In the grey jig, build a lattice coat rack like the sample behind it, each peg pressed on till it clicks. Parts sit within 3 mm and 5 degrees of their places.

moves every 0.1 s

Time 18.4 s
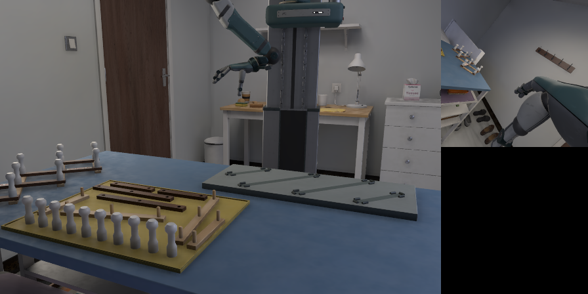C513 R503524660455589490412454490096t515488623i521606624m504606625e489428662

hold
Rm500498500
Ri498500500m500481499
Ri496500500m500456485
Ri495500500m501445462
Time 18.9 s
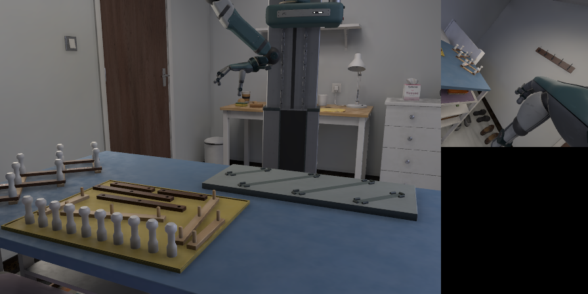C513 R503524660455589490412454490086t515488623i518605624m504572617e489428662

Rm502460457
Ri498500500m502483469
Rm501496487
Rm500499494
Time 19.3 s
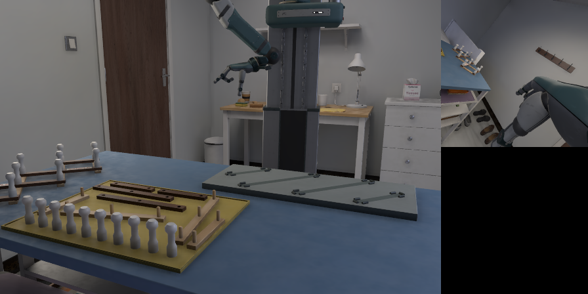C513 R503524660455589490412454490072t515488623i516605624m506544578e489428662

Rt500501500i500499500m500500496
R494500495500499499500t500512501i500489501
R485500488501496498500t500514501i500487501
R476500480501494496500t500514501i500485501m500500499
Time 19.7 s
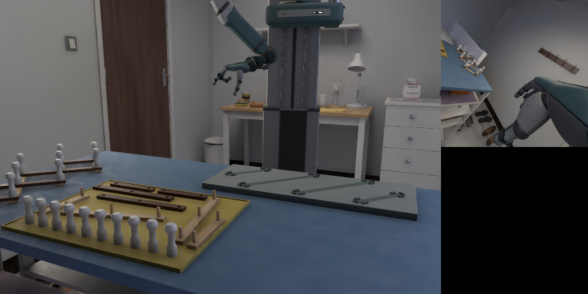C513 R499524657457589489411456487054t515500624i516593625m506544575e489424660

R470500472502492495500t500513500i500486500
R466500466502491494500t500513500i500487500
R464500461502490493500t500513500i500488500
R465500457503490493500t500511500i500488500
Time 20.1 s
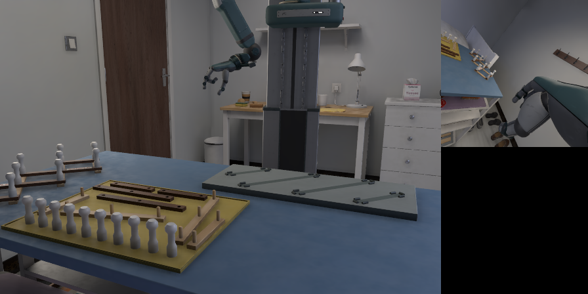C513 R484524642467593487410464474030t515515625i516577625m506544574e491407650

R468500455503490494500t500509500i500495500
R471500454503491494500t500508500i500495500
R473500452503491494500t500502499i500494499
R476500450503491494500t501514497i501481496m500500497
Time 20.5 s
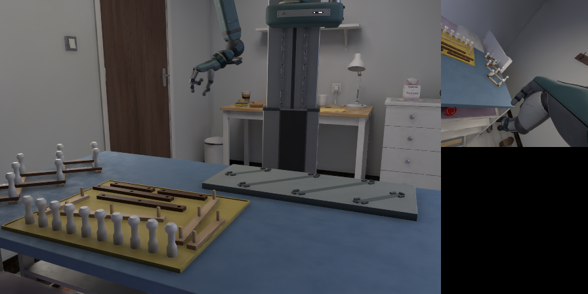C513 R472525622476596487412473460018t515523624i516568625m506544574e497395640

R478500449503491494500t500505499i500495499m500500499
R481500448503491495500t501517496i501487496m500500498
R483500448503491495500t500494501i499509502m500500502
R486500447504491495500t499492502
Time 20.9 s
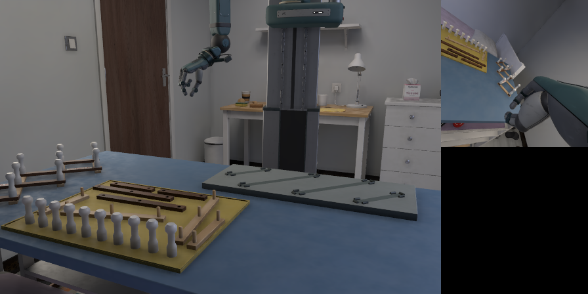C513 R465525601486598490417482448007t516531623i516562624m506544573e502391631

R488500446504492495500
R490500445504492495500
R493501445504492496500t500499500
R495501445503492496500i500501500
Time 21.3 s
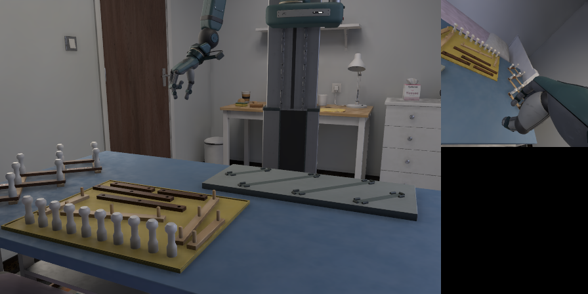C513 R461526578493600494423491437017t515525624i515568625m506544574e508393623

R498501446503492496500
R499500449503493497500
R501500456503494497500
R502500465502495498500
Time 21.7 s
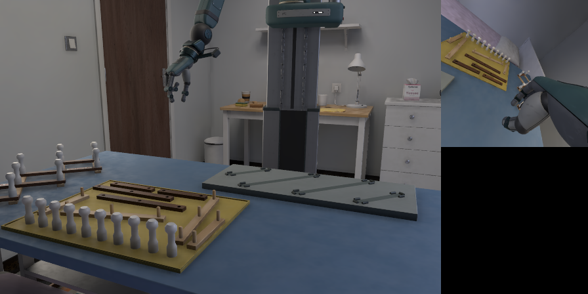C513 R460526559499600499429499430017t515525624i515569625m506544574e512399616

R502500474502496498500
R502500484
R501500493
hold
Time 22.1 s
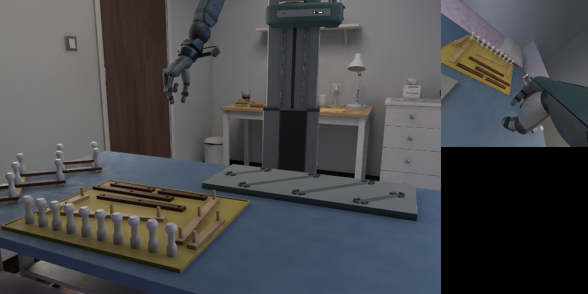C513 R461526553500600500431500428017t515525624i515569625m506544574e514402614

hold
hold
R500499500
hold
Re501500500
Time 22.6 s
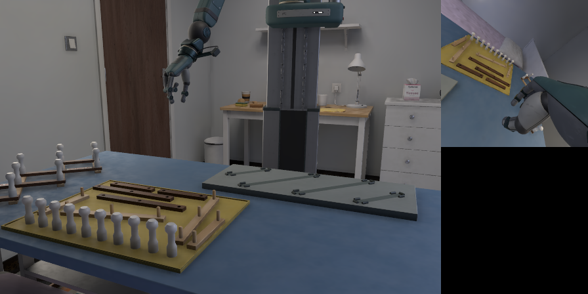C513 R461526553500600500431500428017t515525624i515569625m506544574e514402614

Re501501501
hold
Re501500501
R500499500e502501501
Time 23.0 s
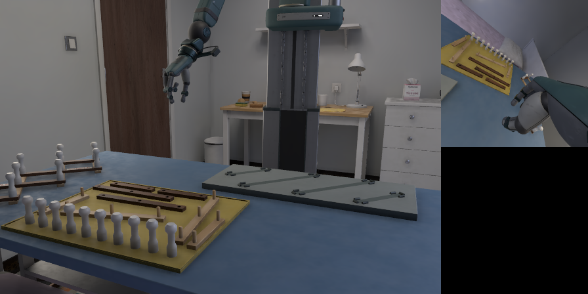C513 R461526553500600500431500428017t515525624i515569625m506544574e514402614

Re502502502
Re502502502
Re503502503
Re503503503
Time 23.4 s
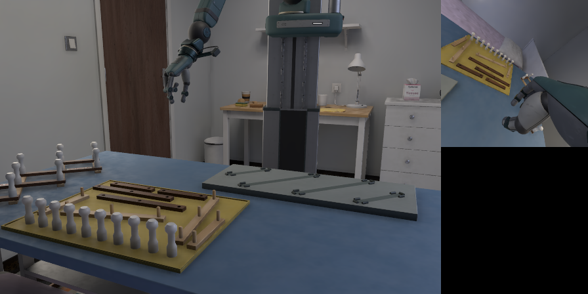C513 R461526553500600500431500428017t515525624i515569625m506544574e515403615

R500499500e503503503
Re503503503
Re504504504
Re504504504
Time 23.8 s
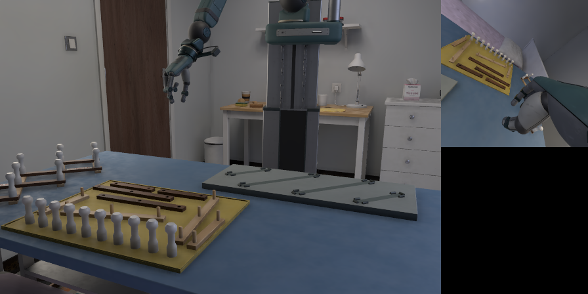C513 R461526553500600500431500428017t515525624i515569625m506544574e516405616

Re504504504
Re504504504
Re504505504
Re504506505
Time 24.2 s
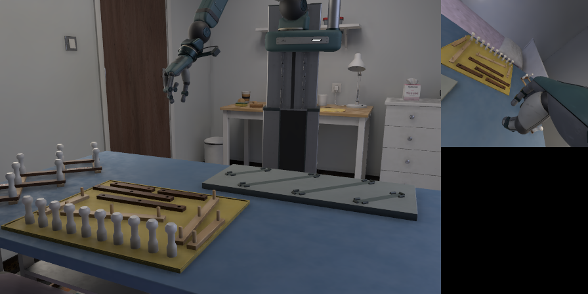C513 R461526553500600500431500428017t515525624i515569625m506544574e518406618

Re505506505
Re505506505
Re505506505
R500500500e505507505
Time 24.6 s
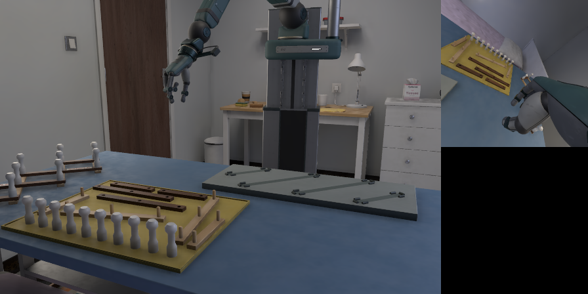C513 R461526553500600500431500428017t515525624i515569625m506544574e520409620

Re505508505
Re505508506
Re506508506
Re506509506
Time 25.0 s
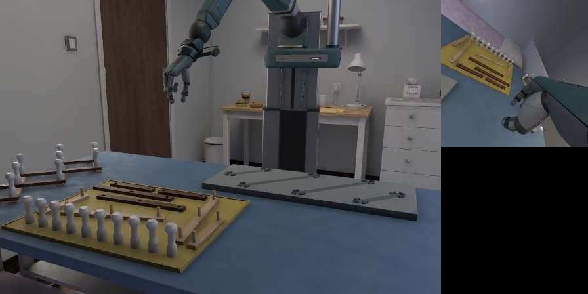C513 R461526553500600500431500428017t515525624i515569625m506544574e522412623

R500500500e505508505
Re504507504
Re503506503
R500501500e503505503
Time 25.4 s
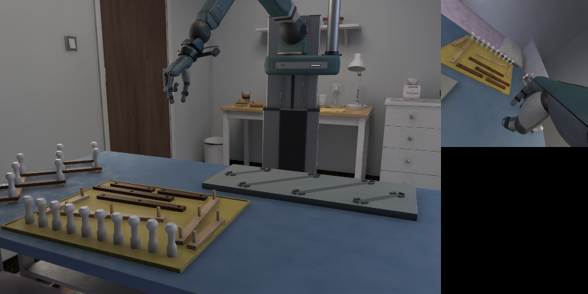C513 R461526553500600500431500428017t515525624i515569625m506544574e524415624

Re502504502
hold
Re501502501
hold
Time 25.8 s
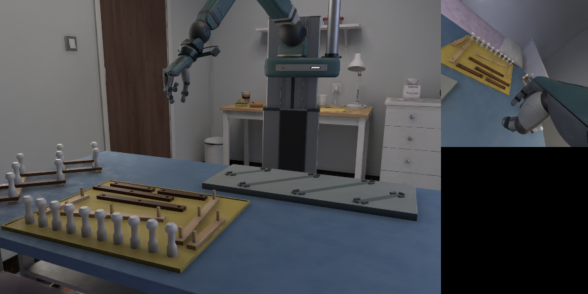C513 R461526553500600500431500428017t515525624i515569625m506544574e525417625

hold
hold
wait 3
Re501502501
Re502503502
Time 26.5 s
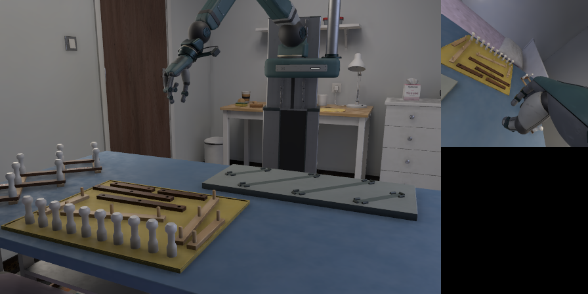C513 R461526553500600500431500428017t515525624i515569625m506544574e525417625

Re503504503
R500499500e503504503
R500499500e504506504
Re504507504
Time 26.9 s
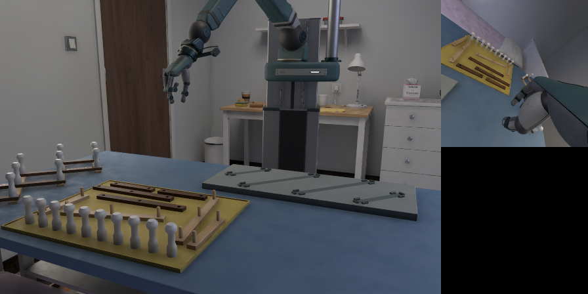C513 R461526553500600500431500428017t515525624i515569625m506544574e526419627

Re505508505
Re505509505
Re505510505
Re506510506
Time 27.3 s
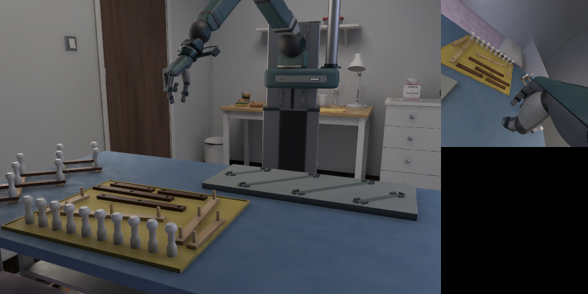C513 R461526553500600500431500428017t515525624i515569625m506544574e528423629

Re506511506
Re506512506
Re506513506
Re506513506
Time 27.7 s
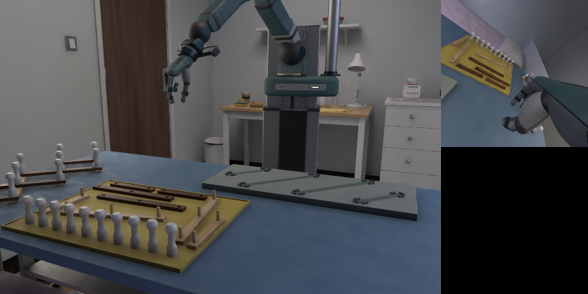C513 R461526553500600500431500428017t515525624i515569625m506544574e530428631

Re506513506
Re505513506
Re505514505
Re505514505
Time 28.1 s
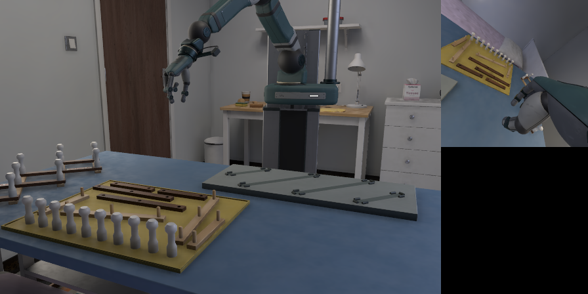C513 R461526553500600500431500428017t515525624i515569625m506544574e533434633

Re505514505
Re505514505
Re505515505
Re505516505
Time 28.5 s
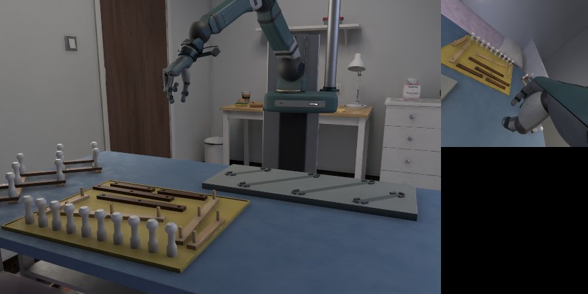C513 R461526553500600500431500428017t515525624i515569625m506544574e535440635

Re505516505
Re504516504
R500500500e504516504
Re504516504
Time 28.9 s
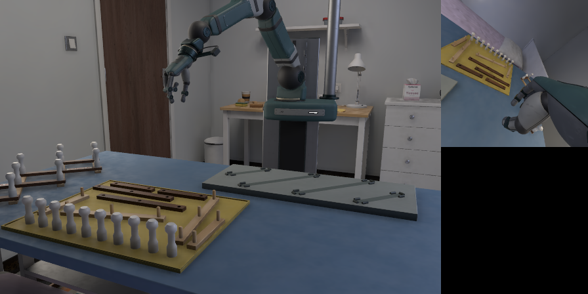C513 R461526553500600500431500428017t515525624i515569625m506544574e536447637

Re503513503
R500500500e502510502
Re502507502
hold
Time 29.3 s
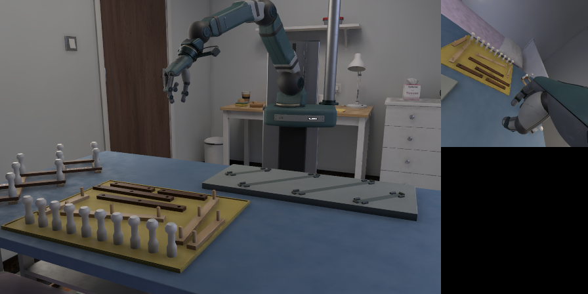C513 R461526553500600500431500428017t515525624i515569625m506544574e537451638

R500501500e501504501
Re501504501
hold
hold
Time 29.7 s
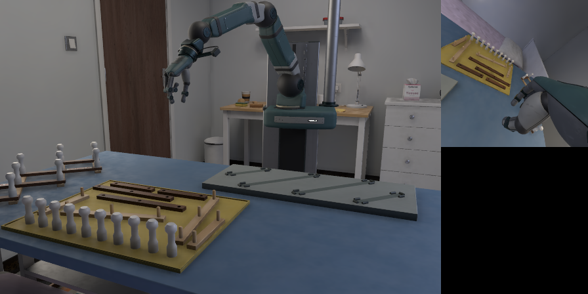C513 R461526553500600500431500428017t515525624i515569625m506544574e538453639

hold
hold
R511503494500498500500t500504500i499496500
R523505488500495500500
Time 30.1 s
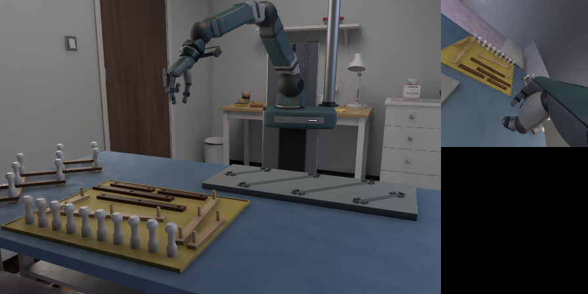C513 R464527551500600500432500426014t515526624i515567625m506544574e538452638

R534507483500493500500t500504500i500496500
R541508481500492500500t500501500
R547509479500491500500t501508498i502491498m500500499
R551509479500491500500t500502500i500498500m500500501
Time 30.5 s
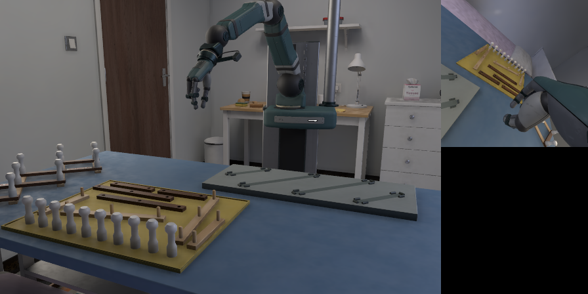C513 R481530544500600500442500419005t516532623i516561624m506544574e544450637

R552510480500491500500t501511497i501489497m500500499
R553510482500491500500t499498501i499502501m500500501
R555510484500490500500t500508498i501492498m500500499
R556510486500490500500t499495502i499506502m500500501
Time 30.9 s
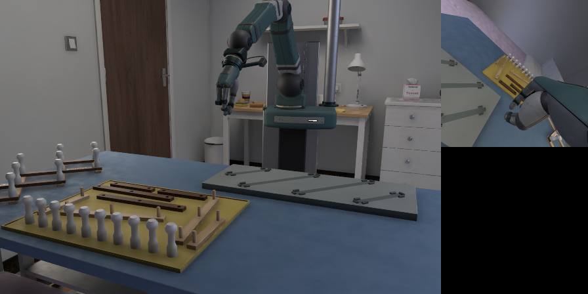C513 R503534537499600500454500411000t515537623i516556624m506544574e551448636

R556510488500490499500
R556510490500490499500
R556510493500490499500
R557510495500490500500i500501500
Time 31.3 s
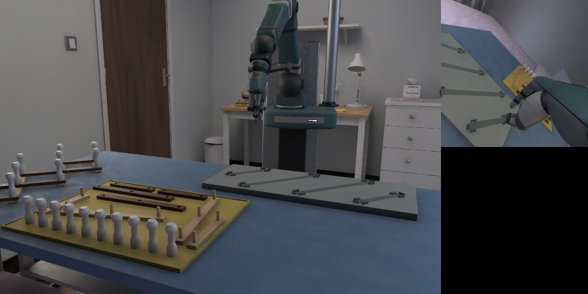C513 R526538533500600500467500406007t515531624i515562626m506544575e558447636

R557511497500490500500
R557511499500490499500
R557511501500490499500
R557511504500489500500
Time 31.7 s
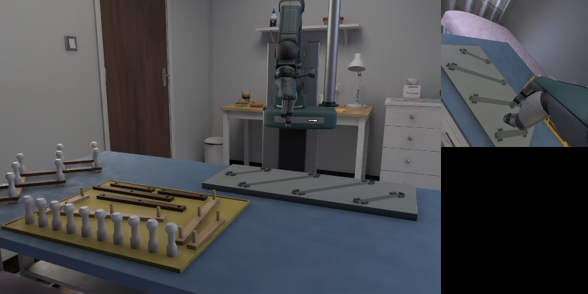C513 R548543533500600500481500402007t515531625i515562625m506544575e564446637

R556511506500489500500
R556511508500489499500
R556511511500490499500
R556511513500489499500
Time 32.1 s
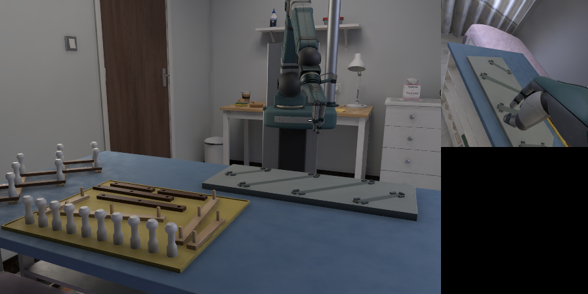C513 R571548537500600500497500400007t515531625i515562625m506544575e570444638

R554511516500489500500
R552511517500489500500
R547509517500491499500
R540508516500492499500
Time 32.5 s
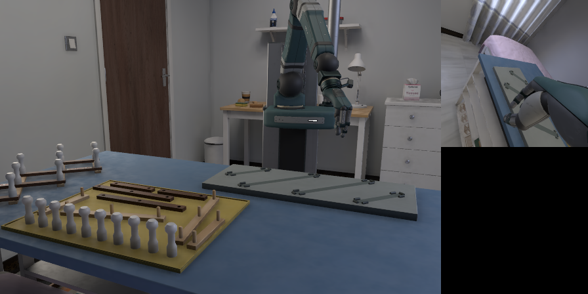C513 R591552544500600500512500401007t515531625i515562625m506544575e576444640

R530506513500494500500
R522505510501495500500
R513503506
hold
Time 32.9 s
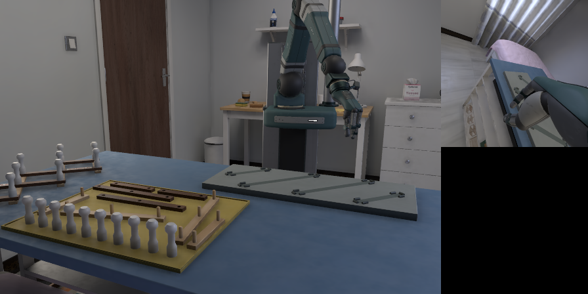C513 R598554548500600500518500402007t515531625i515562625m506544575e578443641

hold
hold
B501500498
B504500492
B508500482
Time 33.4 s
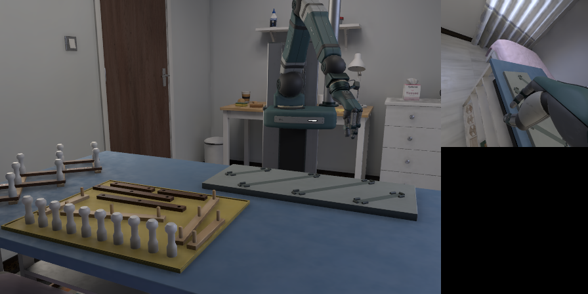C513 R597554547500600500517500401007t515531625i515562625m506544575e578443641

B512500472
R499500499 B516499463
B520499455
B524499447
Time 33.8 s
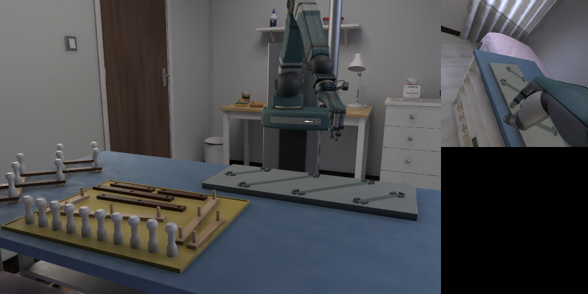C513 R580554540500600500507500400007t515531625i515562625m506544575e571443635

B527499440
R499500500 B530498433
B532498428
B534498425
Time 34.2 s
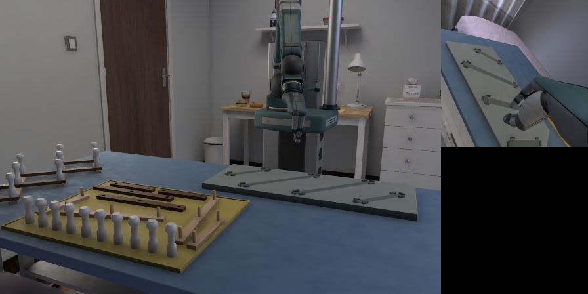C513 R548554530500600500487500401007t515531625i515562625m506544575e556443625

R499500500 B536497421
B537497417
B538497417
B538497417
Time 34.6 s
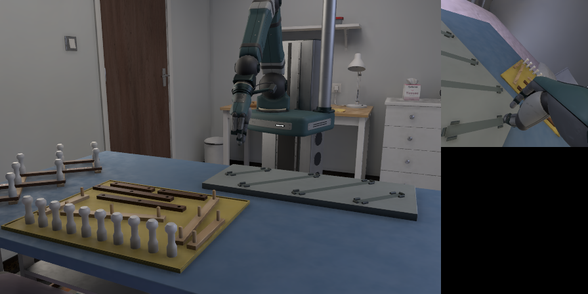C513 R505554527500600501464501407007t515531625i515562625m506544575e536443617

B538497417
B536497419
B535497422
B533497426
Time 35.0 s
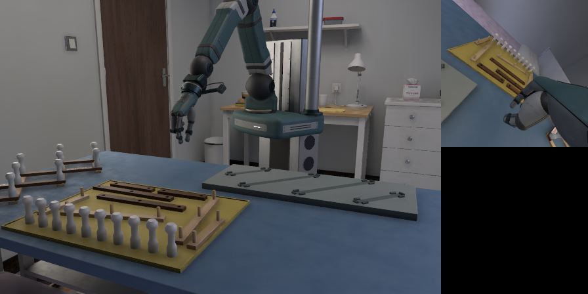C513 R462554534500600501443500418007t515531625i515562625m506544575e514443614

B531497432
B528498439
B526498445
R501500500 B522498452
